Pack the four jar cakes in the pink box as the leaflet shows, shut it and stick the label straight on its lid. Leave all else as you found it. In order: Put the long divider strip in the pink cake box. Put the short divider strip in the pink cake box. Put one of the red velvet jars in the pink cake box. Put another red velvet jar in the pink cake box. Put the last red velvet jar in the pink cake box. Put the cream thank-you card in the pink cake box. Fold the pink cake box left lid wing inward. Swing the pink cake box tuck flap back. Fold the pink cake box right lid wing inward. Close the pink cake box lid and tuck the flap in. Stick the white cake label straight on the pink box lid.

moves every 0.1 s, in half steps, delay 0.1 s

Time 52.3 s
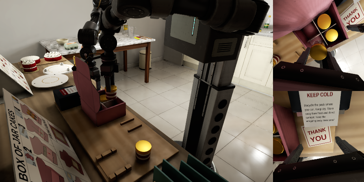C528 R435614478500600500426500567110e450507525 L468591436500600500514500599055e496495389

hold
hold
hold
L501498497
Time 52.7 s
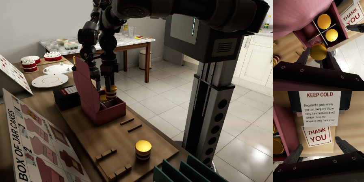C528 R435614478500600500426500567110e450507525 L468591436500600500514500599055e496495389

hold
hold
hold
L500530500
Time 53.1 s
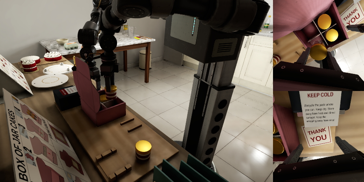C528 R435614478500600500426500567110e450507525 L468591436500600500514500599055e496494389

L500562500
L502582499
L500576500
L500562500
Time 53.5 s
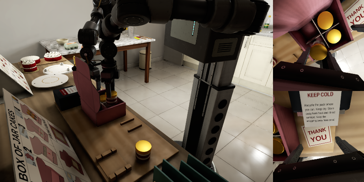C528 R435614478500600500426500567110e450507525 L468603436501600500514500599055e495504391

L500548500
L500532500
L502522499501500502510
L503512501500500500508
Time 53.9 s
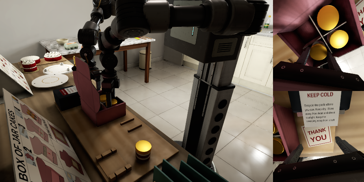C528 R435614478500600500426500567110e450507525 L468612436500600500514500599055e495510392

hold
L500498500500500500500
L500496500
L500480500
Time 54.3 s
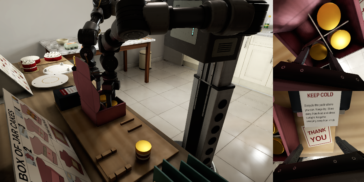C528 R435614478500600500426500567110e450507525 L468613436500600500514500599063e495511392

L500460500
L500434500
L505424493500504500510
L521446459498524501500
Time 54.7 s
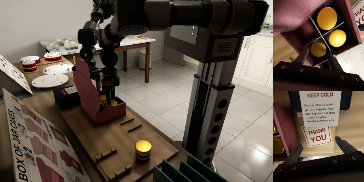C528 R435614478500600500426500567110e450507525 L468604436500600500514500599063e495503389

L542482421495550503500e519458433
L552506398492574502500e524464426
L553508395490588503500
L554508397489594501500
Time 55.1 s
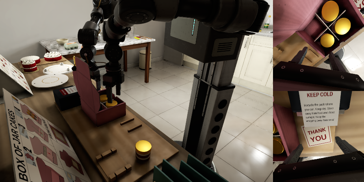C528 R435614478500600500426500567110e450507525 L475600421498600497549504587073e499495376

L554506401488596499500
L554508401486596499500e536498422
L553508399485594497500e542514412
L552508398485594497500e550524407
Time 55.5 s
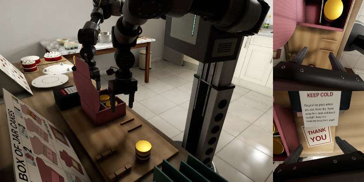C528 R435614478500600500426500567110e450507525 L486601401493599491592510538073e507494360

L552508398484594495500e558528405
L553508399483594493500e562524412
L554506401482592492500e571528412
L553506399482582492500e579522415
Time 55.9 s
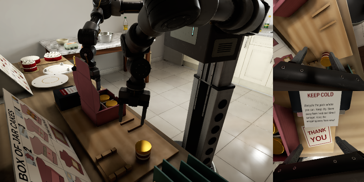C528 R435614478500600500426500567110e450507525 L496603381489598486596507475073e519499342

L552508402485568492500
L535504434489542497500
hold
hold
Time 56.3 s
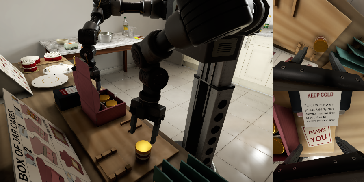C528 R435614478500600500426500567110e450507525 L505604365486597482579501439073e531501331

L497500504499500498500
hold
hold
hold
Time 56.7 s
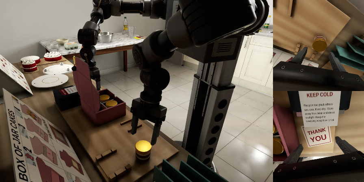C528 R435614478500600500426500567110e450507525 L504604365486597482579500438073e531501331

hold
hold
L500500500
hold
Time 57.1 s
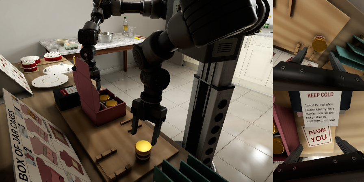C528 R435614478500600500426500567110e450507525 L504604365486597482579500438073e531501331

L501500497
hold
hold
hold
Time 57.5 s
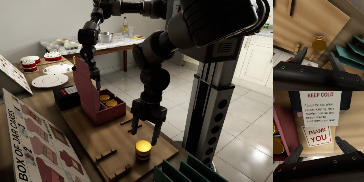C528 R435614478500600500426500567110e450507525 L504604365486597482579500438073e531501331

L500522500
L500544500
L502550499e501550497
L499536498500500500471e509550491
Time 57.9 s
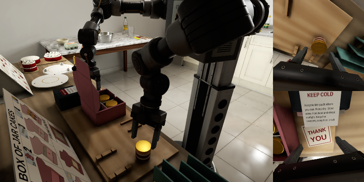C528 R435614478500600500426500567110e450507525 L504611365487597482579500438073e530507331

L500520500e507532492
hold
hold
hold
